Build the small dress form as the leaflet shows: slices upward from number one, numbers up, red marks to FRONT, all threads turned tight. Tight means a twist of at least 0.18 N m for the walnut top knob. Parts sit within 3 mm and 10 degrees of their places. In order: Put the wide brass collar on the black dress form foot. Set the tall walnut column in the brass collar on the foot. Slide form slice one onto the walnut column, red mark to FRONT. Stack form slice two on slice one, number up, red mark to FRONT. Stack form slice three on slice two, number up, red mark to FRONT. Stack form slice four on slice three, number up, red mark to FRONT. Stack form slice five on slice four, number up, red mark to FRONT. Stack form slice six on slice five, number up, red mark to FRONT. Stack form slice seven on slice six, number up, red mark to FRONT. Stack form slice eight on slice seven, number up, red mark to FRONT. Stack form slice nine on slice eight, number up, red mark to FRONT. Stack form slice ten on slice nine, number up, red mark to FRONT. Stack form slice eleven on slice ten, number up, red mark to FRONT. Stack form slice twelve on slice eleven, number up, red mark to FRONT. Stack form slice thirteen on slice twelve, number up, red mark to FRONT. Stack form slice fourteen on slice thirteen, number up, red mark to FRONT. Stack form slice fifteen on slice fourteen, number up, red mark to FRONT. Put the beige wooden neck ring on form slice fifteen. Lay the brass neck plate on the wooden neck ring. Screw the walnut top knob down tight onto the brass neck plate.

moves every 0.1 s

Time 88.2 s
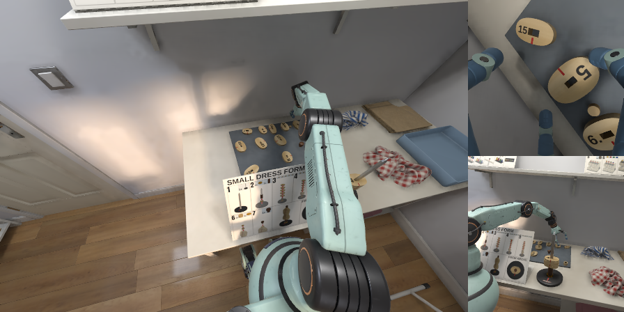C556 R604667432541588523423547457097t500444646i549528647m451528647e564587336

hold
hold
R500503500
R500507500
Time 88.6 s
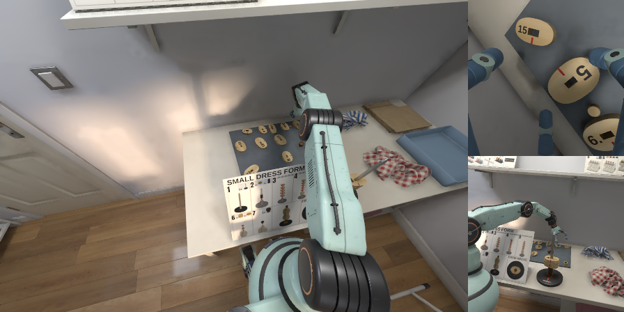C556 R604667432541588523422547458097t500444646i549528647m451528647e564587336

R500512500
R500514500500499500500
R500513500
R500509500t500506501i496497500m505497500
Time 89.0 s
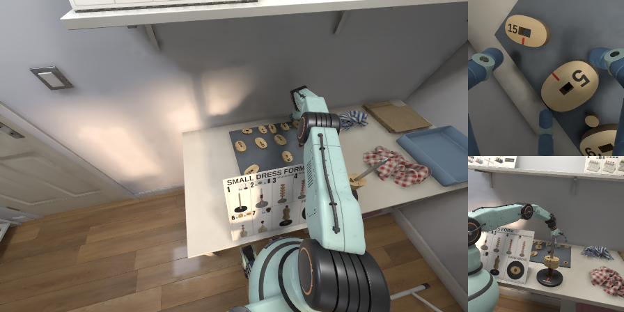C556 R604673432541588523423547457097t500444646i549528647m451528647e564590336

R499505500t500512501i490494500m510494500
R499504500t500512500m510494500
Rt500505500i495497500m505498500
Rt500498499
Rt500498499i495499499m505499499
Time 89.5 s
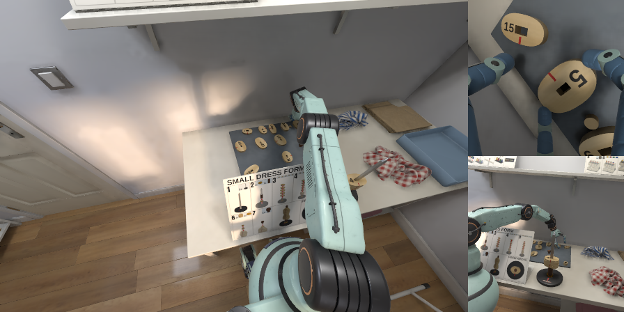C556 R604674432541588523423547457082t500453646i544524647m456523647e564591336

hold
hold
hold
R500497500t500500501
R500492498
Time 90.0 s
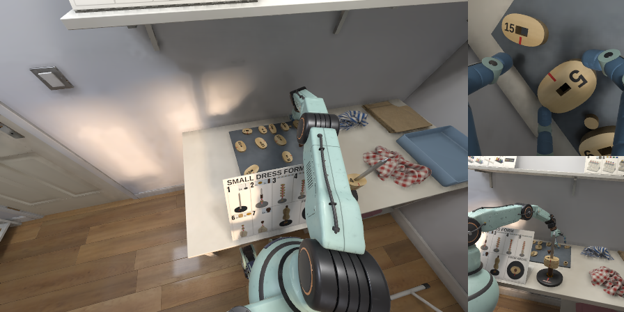C556 R604674432541588523423547457081t500453646i544524646m456523646e564591336

R502484493500503499500
R504477487500507500500
R506470477500512500500
R509465468500516500500
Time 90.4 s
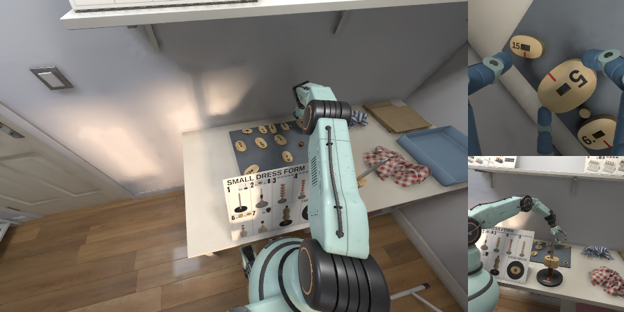C556 R606663424544588518418547467081t500453647i544524646m456523646e564578334

R510462461500519500500
R511462457499521500500
R512462456499522500500
R511463456499522501500
